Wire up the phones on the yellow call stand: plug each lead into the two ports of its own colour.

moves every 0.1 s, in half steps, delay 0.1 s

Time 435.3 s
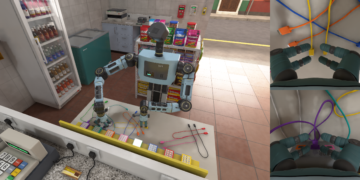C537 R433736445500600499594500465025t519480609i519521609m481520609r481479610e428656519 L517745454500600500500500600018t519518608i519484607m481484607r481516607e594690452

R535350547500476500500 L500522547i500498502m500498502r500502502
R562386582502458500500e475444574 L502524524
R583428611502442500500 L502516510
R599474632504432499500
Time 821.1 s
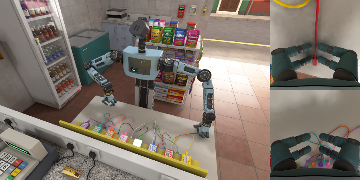C537 R442729495500600500594500466017t519483609i519517609m481517609r481483609e395661553 L637755432500600500492500600010t519513608i519487608m481486608r481514608e630642480

Lt500496501i500504501m500499501r500501501
Lt500496501i500504501
Lt500496501i500504501
Lt500496501i500504501
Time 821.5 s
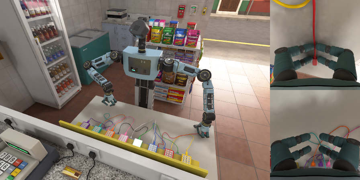C537 R442729495500600500594500466017t519483609i519517609m481517609r481483609e395661553 L637755432500600500492500600000t519508608i519491608m481486608r481513608e630642480

Lt500496501i500504501
Lt500499501i500502501
Lt500494495i500510493m500510494r500490494
Lt500488489i500518483m500519484r500481484
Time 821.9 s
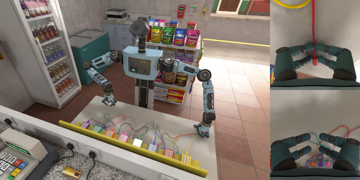C537 R442729495500600500594500466017t519483609i519517609m481517609r481483609e395661553 L637755432499600500492500600000t519506609i519492609m481487608r481513608e630642480

Lt500484483i500523474m500524476r500476476
Lt500486486i500521477m500522478r500478478
Lm500521479r500479479
Li500520479m500521480
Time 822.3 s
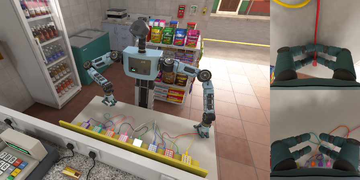C537 R442729495500600500594500466017t519483609i519517609m481517609r481483609e395661553 L637756431500600500492500600000t519504606i519495606m481489606r481511606e630642480

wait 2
L496474501500502500500
L489444498500508500500
L470404489500526500500
L448376483500550500500
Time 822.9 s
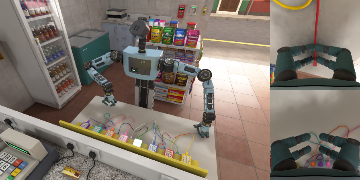C537 R442729495499600500594501466017t519483609i519517609m481517609r481483609e395661553 L636753431500600500493500600000t519504606i519495606m481489607r481511606e631641482

L422354473500578500500
L406346466500600500500
L393354458500614498500
L382372454500622498500
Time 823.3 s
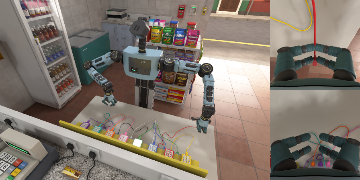C537 R442729495499600500594501466017t519483609i519517609m481517609r481483609e395661553 L624729427500600500536500593000t519504606i519495606m481489607r481511606e635636493

L371404450500624500500
L360438446500626500500
L350476444500626500500
L343508439500624500500
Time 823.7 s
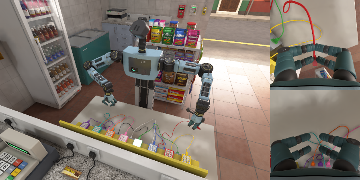C537 R442729495499600500594501466017t519483609i519517609m481517609r481483609e395661553 L603714418501600499587500549000t519504606i519495606m481489607r481511606e631637483

L340536434500620500500
L340552425500612500500e406528375
L352556421498590500500e393528381
L370552420498564500500
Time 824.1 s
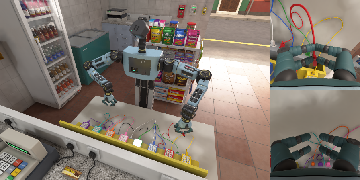C537 R442729495499600500594501466017t519483609i519517609m481517609r481483609e395661553 L577720407501600500599499484000t519504606i519495606m481489607r481511606e618641463

L406542428496536501500
L439532442
L469518461498506502500
L488508478
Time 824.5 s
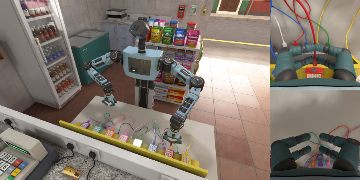C537 R442729495500600500594500466017t519483609i519517609m481517609r481483609e395661553 L562726395500600500593499463000t519504606i519495606m481489607r481511606e604645453

L496502491498500500500
hold
L500500502
hold
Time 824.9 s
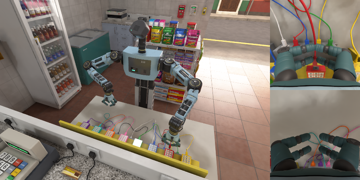C537 R442729495500600500594501466017t519483609i519517609m481517609r481483609e395661553 L561727393500600499593500462000t519504606i519495606m481489607r481511606e603645452

hold
hold
hold
L503500504
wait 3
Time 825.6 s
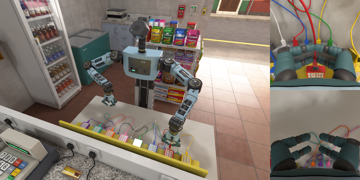C537 R442729495500600500594500466017t519483609i519517609m481517609r481483609e395661553 L561727393500600499593499462000t519504606i519495606m481489607r481511606e603645452

L502498500
L503498495502500502500
L501498492
L498498490
L496498491
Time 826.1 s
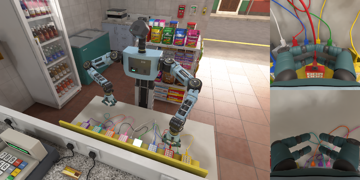C537 R442729495500600500594500466017t519483609i519517609m481517609r481483609e395661553 L562727392500600500593500462000t519504606i519495606m481489607r481511606e602646452

L496498491
L496498489
L494498487
L493498485
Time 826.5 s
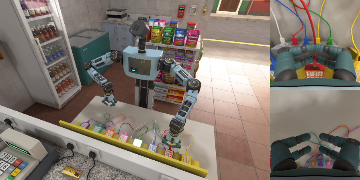C537 R442729495500600500594500466017t519483609i519517609m481517609r481483609e395661553 L561727390499600500593501462000t519504606i519495606m481489607r481511606e600646451

L493498483
L493500483498498500500
hold
Lm500521479
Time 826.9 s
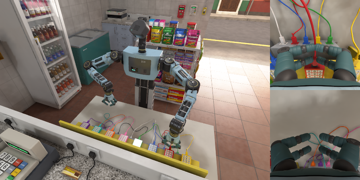C537 R442729496499600500594500466017t519483609i519517609m481517609r481483609e395661553 L560727390499600500593500463000t519504606i519495606m481489607r481511606e599647450

hold
hold
L499500494
L500500500
L499502496
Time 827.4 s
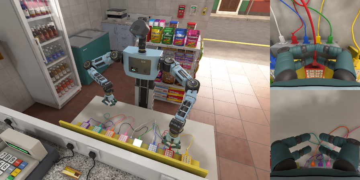C537 R442729496499600500594500466017t519483609i519517609m481517609r481483609e395661553 L560727389499600499593500463000t519504606i519495606m481489607r481511606e599647451

L499500492
L496500489
L496498487
L493500485
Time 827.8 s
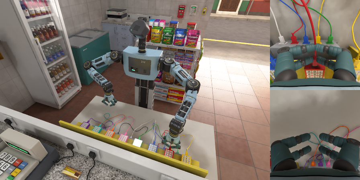C537 R442729495500600500594500466017t519483609i519517609m481517609r481483609e395661553 L560727389499600499593500463000t519504606i519495606m481489607r481511606e599647450

L496500487
L496500487r500479480
hold
hold
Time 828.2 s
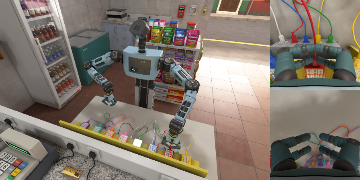C537 R442729496499600500594500466017t519483609i519517609m481517609r481483609e395661553 L560727389499600499593500463000t519504606i519495606m481489607r481511606e598647450

hold
L499500496
L502500502t500487488m500521480
L503500504t500492492i500514486m500516486r500484486
Lt500503499i500501497m500505497r500495497
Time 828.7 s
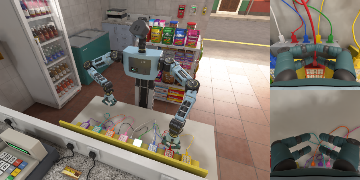C537 R442729495500600500594500466017t519483609i519517609m481517609r481483609e395661553 L560727389499600498593500463000t519504606i519495606m481489607r481511606e599647450

Lt500511502i500490502m500496502r500504502
Lt500512503i500488503m500494503r500506503
Lt500511503i500487503r500506503
Lt500505502i500493502m500495502
